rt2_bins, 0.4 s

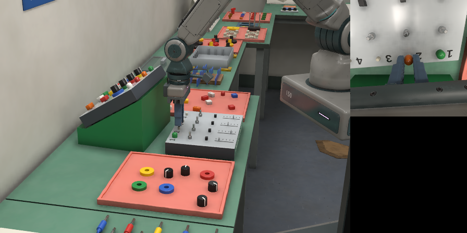R 545 -58 849, 0 0 -100, 50 87 0, 15. Base. Camera 979 1271 1420, -28 -89 -37, -95 30 0

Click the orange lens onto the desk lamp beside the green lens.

0 128 129 119 128 128 128 254 128 128 128
